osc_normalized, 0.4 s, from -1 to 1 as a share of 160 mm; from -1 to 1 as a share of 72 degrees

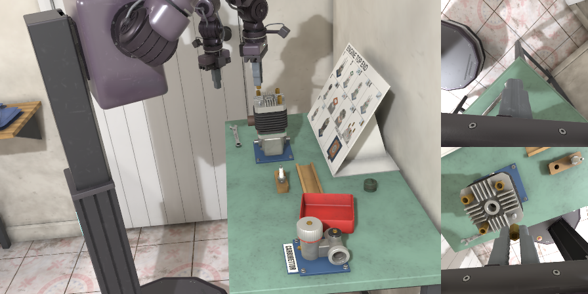R 429 -4 262, -1 0 -100, -65 -76 0, 12. L 427 322 151, 0 0 -100, 97 25 0, 0. Base. Camera -166 -1191 755, 31 83 -47, 91 -41 -11

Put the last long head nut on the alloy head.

[-0.001, 0.010, -0.185, -0.001, -0.004, 0.147, 0.99, 0.000, 0.000, 0.000, 0.000, 0.000, 0.000, 0.99, 0.000, 0.000, 0.000]
